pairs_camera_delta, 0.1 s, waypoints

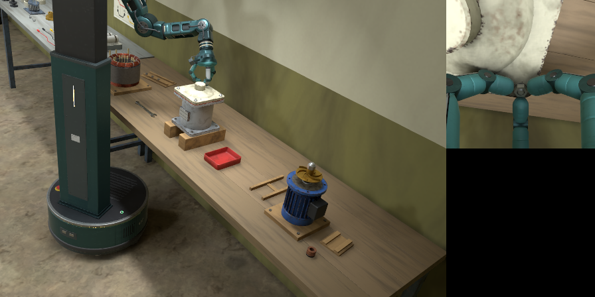R -90 -289 1964, -13 85 51, -32 -52 79, 18, tips 0 -18 137, 15 9 136, -15 9 137. Base. Camera 986, 13 -85 -51

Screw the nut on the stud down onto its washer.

position x=+1 y=-1 z=+1 rotation rx=-0.2 ry=+1.5 rz=+0.9 grip=-10 thumb thumb_x=+0 thumb_y=+5 thumb_z=+0 index index_x=-4 index_y=-2 index_z=+1 middle middle_x=+5 middle_y=-3 middle_z=+0 | base forward=+0 left=+0 turn_left=+0.0
